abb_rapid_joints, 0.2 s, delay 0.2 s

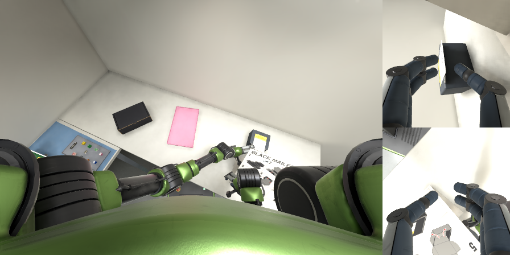R joints -1 -51 141 -10 -107 -31, 162 -216 121, 30 17 -94, 81 47 34, 25, tips 0 -22 146, 12 20 146, -12 20 147. L joints -60 17 59 18 -38 -32, 352 -386 77, 17 -97 -18, 1 19 -98, 26, tips 0 22 145, 12 -21 147, -12 -21 146. Torso joints 777. Base. Head 0 63. Camera 94 -2 903, 45 0 -89, 0 -100 0
T_ROB_R: MoveAbsJ [-0.6,-51.3,141.0,-10.2,-106.9,-31.2], vmax, fine, tool0;
T_ROB_R: g_MoveTo 24.8;
T_ROB_R: Set_thumb [0.0,-21.6,145.6];
T_ROB_R: Set_index [11.5,20.2,146.3];
T_ROB_R: Set_middle [-11.5,20.4,146.8];
T_ROB_L: MoveAbsJ [-59.9,16.6,58.6,18.2,-38.4,-31.8], vmax, fine, tool0;
T_ROB_L: g_MoveTo 25.6;
T_ROB_L: Set_thumb [0.0,22.0,145.5];
T_ROB_L: Set_index [11.5,-20.7,146.8];
T_ROB_L: Set_middle [-11.5,-20.9,146.4];
Set_torso [777.1];
Set_base [0.0,0.0,0.0];
Set_head [-0.1,63.0];

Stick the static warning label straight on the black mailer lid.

T_ROB_R: g_MoveTo 25.0;
T_ROB_R: Set_thumb [0.0,-21.2,144.9];
T_ROB_R: Set_index [11.5,20.5,146.4];
T_ROB_R: Set_middle [-11.5,20.3,146.5];
T_ROB_L: MoveAbsJ [-60.4,17.1,57.7,19.2,-38.1,-29.8], vmax, fine, tool0;
T_ROB_L: Set_thumb [0.0,22.4,145.6];
T_ROB_L: Set_index [11.5,-20.6,146.8];
T_ROB_L: Set_middle [-11.5,-21.5,146.9];
Set_head [0.1,63.0];
